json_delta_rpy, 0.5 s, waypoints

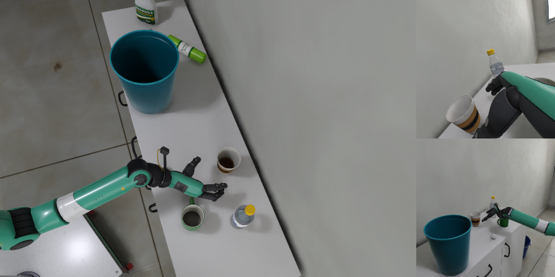R 734 -228 106, 81 1 -58, 2 -100 0, 116, tips 21 -10 153, 30 126 154, 6 127 154. Camera 434 -419 1161, 33 26 -91, 75 -65 9

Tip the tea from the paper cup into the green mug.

{"arm": {"position": {"x": 40.6, "y": 0.7, "z": -28.0}, "grip": 0.69, "thumb": {"thumb_x": 0.2, "thumb_y": 19.7, "thumb_z": 0.6}, "index": {"index_x": -0.1, "index_y": -17.4, "index_z": 0.0}, "middle": {"middle_x": 0.1, "middle_y": -14.9, "middle_z": 0.0}}}
